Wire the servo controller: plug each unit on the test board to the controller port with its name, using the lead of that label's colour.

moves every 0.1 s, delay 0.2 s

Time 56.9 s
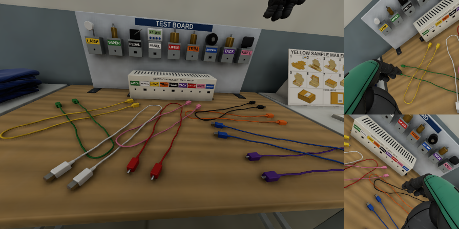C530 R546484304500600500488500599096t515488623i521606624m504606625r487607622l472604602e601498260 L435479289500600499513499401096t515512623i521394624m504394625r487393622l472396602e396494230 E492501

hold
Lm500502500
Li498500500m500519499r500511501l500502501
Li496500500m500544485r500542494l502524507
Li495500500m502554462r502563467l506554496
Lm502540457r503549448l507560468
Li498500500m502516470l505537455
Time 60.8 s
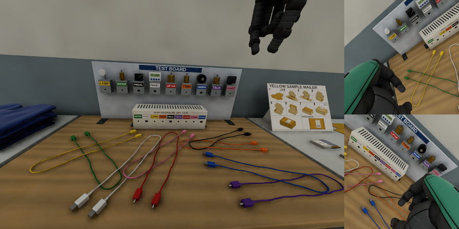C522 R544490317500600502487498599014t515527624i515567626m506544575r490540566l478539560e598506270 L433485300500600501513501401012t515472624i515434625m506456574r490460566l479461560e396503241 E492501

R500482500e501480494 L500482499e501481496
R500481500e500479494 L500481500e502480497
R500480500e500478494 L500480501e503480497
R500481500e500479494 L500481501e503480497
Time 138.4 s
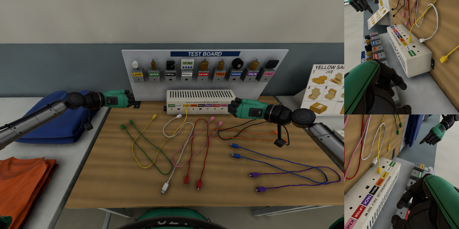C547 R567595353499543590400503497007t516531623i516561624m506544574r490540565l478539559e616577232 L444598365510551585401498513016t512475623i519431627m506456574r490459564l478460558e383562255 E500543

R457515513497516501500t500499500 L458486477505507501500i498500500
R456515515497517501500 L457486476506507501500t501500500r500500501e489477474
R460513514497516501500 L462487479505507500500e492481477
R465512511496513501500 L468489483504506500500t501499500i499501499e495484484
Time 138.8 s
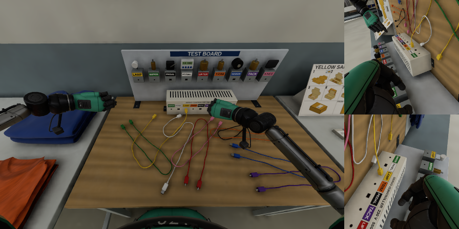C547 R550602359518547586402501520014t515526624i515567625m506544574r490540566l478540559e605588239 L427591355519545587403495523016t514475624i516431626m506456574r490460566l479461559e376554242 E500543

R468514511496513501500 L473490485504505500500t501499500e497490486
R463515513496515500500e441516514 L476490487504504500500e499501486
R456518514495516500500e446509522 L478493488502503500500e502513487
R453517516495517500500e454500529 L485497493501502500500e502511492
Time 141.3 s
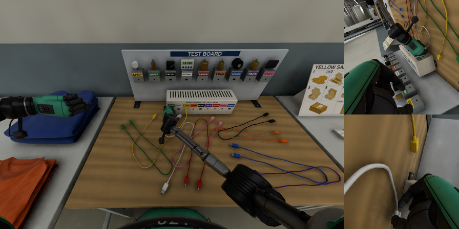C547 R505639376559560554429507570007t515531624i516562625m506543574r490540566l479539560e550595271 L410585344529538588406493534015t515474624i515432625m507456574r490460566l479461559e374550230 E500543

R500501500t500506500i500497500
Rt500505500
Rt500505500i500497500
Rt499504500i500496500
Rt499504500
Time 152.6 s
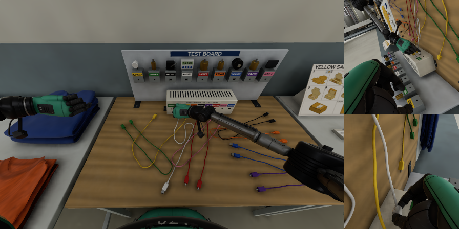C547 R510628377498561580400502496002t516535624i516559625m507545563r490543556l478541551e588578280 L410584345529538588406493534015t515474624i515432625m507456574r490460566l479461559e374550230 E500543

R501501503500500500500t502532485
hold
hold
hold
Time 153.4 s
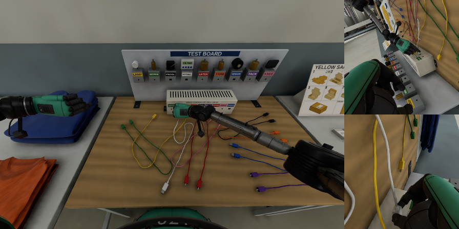C547 R510628378498561580400503495002t516535624i516559625m507545563r490543556l478541551e588576281 L410584345529538588406493534015t515474624i515432625m507456574r490460566l479461559e374550230 E500543

R503500511500499497500
R503503510
R503500509t503532484i507468483
R503497509
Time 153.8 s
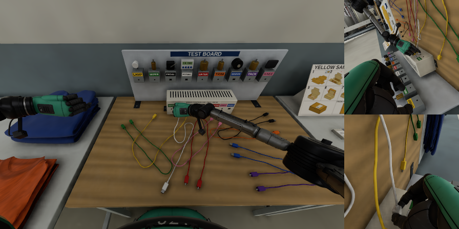C547 R511628379498561579401507492002t517535623i516559625m507545563r490543556l478541551e588575284 L410584345529537588406493534015t515474624i515432625m507456574r490460566l479461559e374550231 E500543

R503498509
R503501507
R503501506
hold
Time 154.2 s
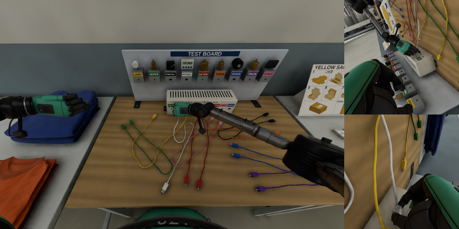C547 R511628380498561579401508492002t517535623i516559625m507545563r490543556l478541551e588574284 L410584345529537588406493534015t515474624i515432625m507456574r490460566l479461559e374550231 E500543

hold
hold
R501500503t500517494i503482493
R500500501500500500500t499500500i500499500
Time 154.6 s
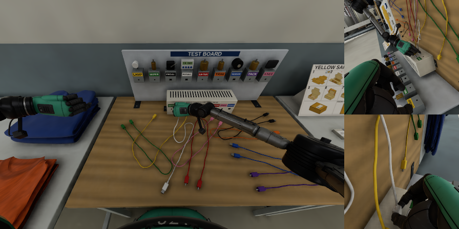C547 R511628380498561579401508492002t517536623i516560625m507545563r490543556l478541551e587574284 L410584345529537588406493534015t515474624i515432625m507456574r490460566l479461559e374550231 E500543

R500500501t500499500i500501500
Rt500499500i500501500
Rt500499500i500502500
R500499499t500498500i500502500
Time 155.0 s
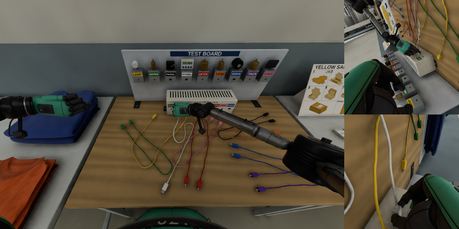C547 R510628379498561579401508492005t517533624i515562625m507545563r490543556l478541551e587574283 L410584345529538588406493534015t515474624i515432625m507456574r490460566l479461559e374550230 E500543

R500494495t500497499i500503499
R500489489i500501500
R501486485t499497500m500499504r500498503l500499501
R500485482t499498501i500501501m500498507r500499503l501498505
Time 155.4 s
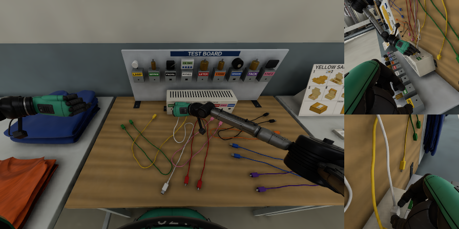C547 R510626378498561579401508492009t517531623i516564625m507545563r490543556l478541551e588574283 L410585344529538588406493534015t515474624i515432625m507456574r490460566l479461559e374550230 E500543

R499487476500501500500t499498501m500499504r500498507l500499504
R499489471500503500500t499499501m499500506l500499503
R498490465500504500500r500500503l500500502
R498490462500504500500t499500500m500500505r500500502
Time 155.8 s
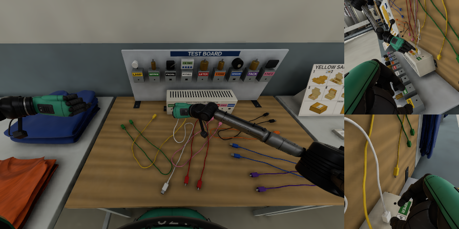C547 R510620369499561579401508493011t516528624i516566626m507543568r490541562l478540555e594575278 L410585344529538588406493534015t515474624i515432625m507456574r490460566l479461559e374550230 E500543

R499491465501503500500r500500502l501500502
R499492472501503500500m500501502
R499496484r500500502l500500502
Rr500499501l500500502
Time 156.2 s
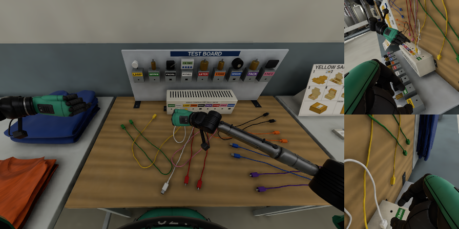C547 R510616354503560580400507498011t515528624i516566626m507543574r490541565l479539557e599579269 L410584345529538588406493534015t515474624i515432625m507456574r490460566l479461559e374550230 E500543

hold
R500500500
hold
Le503512499
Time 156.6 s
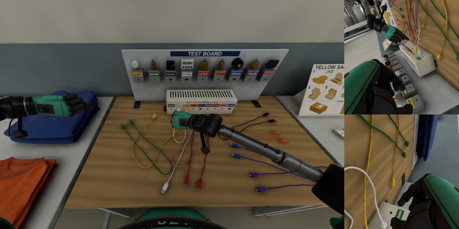C547 R510616351504560580400507499012t515528624i516566626m506544574r490540566l478539560e600581266 L410585344529538588406493534015t515474624i515432625m507456574r490460566l479461559e374550230 E500543

Le506523498
Le509530498
Le512533500
Le514533502
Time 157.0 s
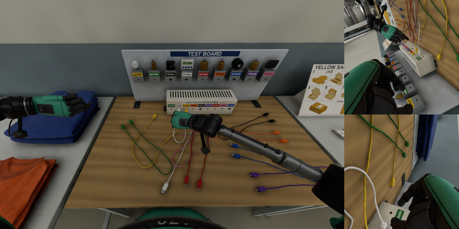C547 R510616351504560580400507499012t515528624i516566626m506544574r490540566l478539560e600580266 L410585345529538588406493534015t515474624i515432625m507456574r490460566l479461559e375555230 E500543

Le516532503
R508497499501499500500 L503503501499497500500e516530502
R522491498502497501500 L509508504498493499500e512521498
R536485497503495501500 L515512507497489499500
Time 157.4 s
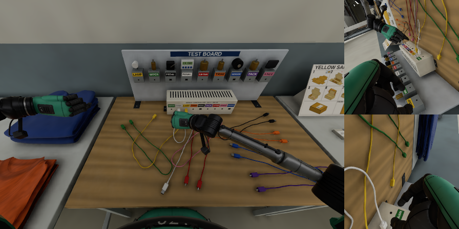C547 R510616351504560580400507499012t515528624i516566626m506544574r490540566l478539560e600581266 L410585345528538588406493533015t515474624i515432625m507456574r490460566l479461559e381569230 E500543

R546481496504494501500 L519516509497485499500
R549481496504493501500 L520517509497484498500
R546482496504494501500 L519516508497485498500
R542483497503494501500 L517515508497486499500
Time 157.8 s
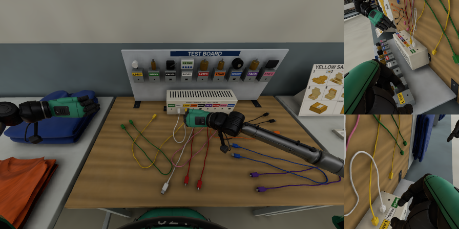C547 R526609349497556583401507492012t515528624i516566626m506544574r490540566l478539560e613569261 L416591348513541590401496516015t515474624i515432625m507456574r490460566l479461559e384575229 E500543

R537485498503495501500 L514514507497487499500
R533486499503496501500 L513512506497489498500
R530487498503496501500 L512511506497490499500
R533486497503495501500 L513512507497490499500
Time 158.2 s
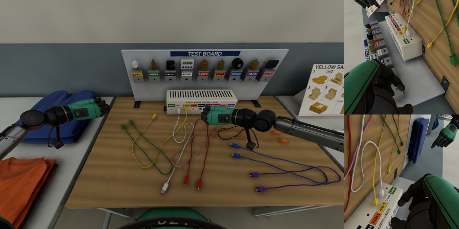C547 R543602348490551585401506484012t515528624i516566626m506544574r490540566l478539560e624551253 L422597352495545589400498496015t515474624i515432625m507456574r490460566l479461559e384575228 E500543

R538484497503495501500 L516514507497488499500
R542482497504494501500 L519515508496486500500
R547480497505493501500 L520516510496485500500
R546480497505494502500 L518517511496484500500
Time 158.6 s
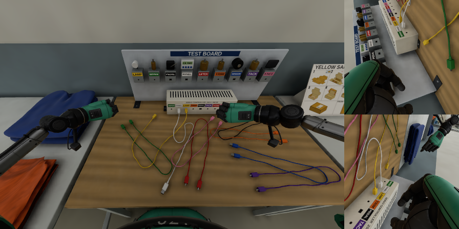C547 R559595347484548586403506478012t515528624i516566626m506544574r490540566l478539560e627545244 L428603355481550585402498479015t515474624i515432625m507456574r490460566l479461559e384575231 E500543

R533485499504496502500 L513512508496488500500
R518491500502497501500 L507507504497493500500
R510495499501498500500 L504505503498496500500
R509495499 L503505503499496500500
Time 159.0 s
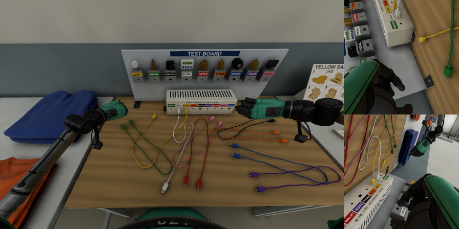C547 R575588346476542587405506471012t515528624i516566626m506544574r490540566l478539560e629536237 L434609358466555576408497461015t515474624i515432625m507456574r490460566l479461559e398591236 E500543

R511496499501499500500 L504504502499496500500
R511496499502498500500e500499498 L505504502499496500500
R511495499e500500498 L505504502499496500500
R511495499501499501500e501502496 L505504503499496500500
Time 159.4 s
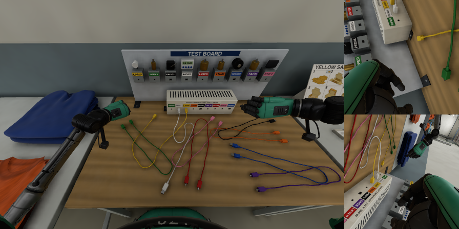C547 R579586346474541587405507469012t515528624i516566626m506544574r490540566l478539560e629535236 L436611359461556573411496455015t515474624i515432625m507456574r490460566l479461559e404594237 E500543

R513494499501498501500e500504496 L506507504498495500500
R520491499502497501500e500503497 L510511507497490500500
R521493499e499504496 L513519507496488500500
R514493500501499500500 L512521506498492500500
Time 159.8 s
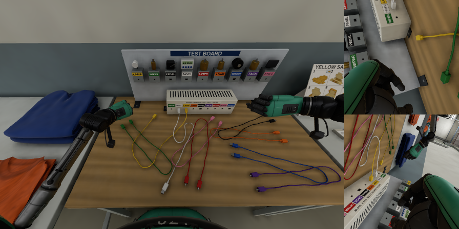C547 R585583345471539587406506466012t515528624i516566626m506544574r490540566l478539560e629535235 L438614361456558568414495449015t515474624i515432625m507456574r490460566l479461559e410598239 E500543

L507527503
L502525501500499501500
L500522499
L500512499
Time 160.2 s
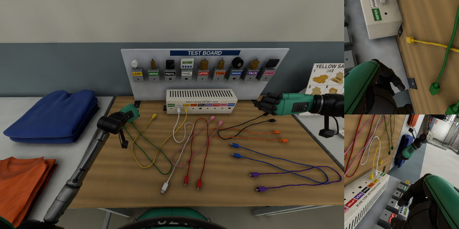C547 R589581345470538587407506465012t515528624i516566626m506544574r490540566l478539560e629536234 L441622363449560562420494441015t515474624i515432625m507456574r490460566l479461559e421602241 E500543

hold
hold
hold
hold
